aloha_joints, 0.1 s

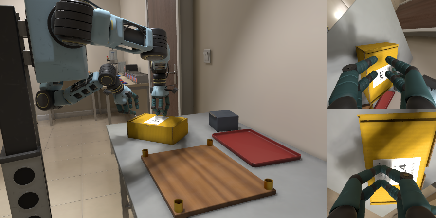R joints 79 -12 -106 52 90 -73 -147, 472 103 103, 0 0 -100, -84 -54 0, 0, tips 18 -6 130, 19 4 130, -19 4 130, -19 -6 130. L joints -17 6 -47 132 -48 -101 -117, 335 121 139, 54 34 -77, 65 42 64, 16, tips 19 16 131, 19 -16 131, -19 -16 131, -19 16 131. Torso joints 783. Base. Camera -42 -915 401, 45 86 -24, 88 -47 -4
[-0.296, 0.111, -0.827, 2.305, -0.838, -1.758, -2.038, 0.14, 0.019, 0.016, 0.131, 0.019, -0.016, 0.131, -0.019, -0.016, 0.131, -0.019, 0.016, 0.131, 1.380, -0.216, -1.847, 0.905, 1.564, -1.272, -2.559, 0.00, 0.018, -0.006, 0.130, 0.019, 0.004, 0.130, -0.019, 0.004, 0.130, -0.019, -0.006, 0.130, 0.783, 0.000, 0.000, 0.000]

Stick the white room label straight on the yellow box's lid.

[-0.323, 0.206, -0.574, 2.419, -0.596, -1.725, -2.158, 0.14, 0.019, 0.016, 0.131, 0.019, -0.016, 0.131, -0.019, -0.017, 0.131, -0.019, 0.017, 0.131, 1.426, -0.140, -1.880, 1.075, 1.580, -1.251, -2.472, 0.00, 0.019, 0.005, 0.125, 0.019, -0.013, 0.121, -0.019, -0.013, 0.121, -0.019, 0.010, 0.122, 0.783, 0.000, 0.000, 0.000]
